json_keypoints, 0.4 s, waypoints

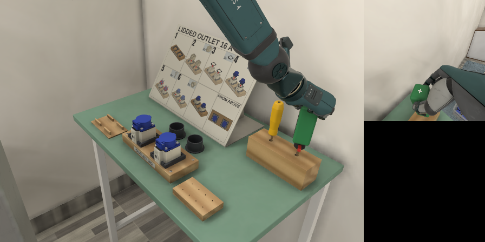R 33 -750 214, 51 -47 -72, -78 -60 -17, 24, tips 14 19 125, 15 73 126, 6 43 69. Base. Camera -430 -175 608, 76 -37 -54, -44 -90 1
{"arm": {"points": [-28.1, -694.1, 300.6, 50.7, -737.3, 218.1, 16.1, -763.7, 210.7], "thumb": [14.4, 19.1, 124.6], "index": [15.0, 73.3, 125.8], "middle": [6.4, 43.2, 69.0]}, "base": [0.0, 0.0, 0.000]}

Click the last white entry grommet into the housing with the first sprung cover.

{"arm": {"points": [-30.7, -678.5, 286.4, 45.1, -741.2, 216.1, 21.1, -757.5, 211.0], "thumb": [15.2, 23.2, 124.2], "index": [15.3, 69.3, 125.4], "middle": [6.3, 43.2, 68.9]}}
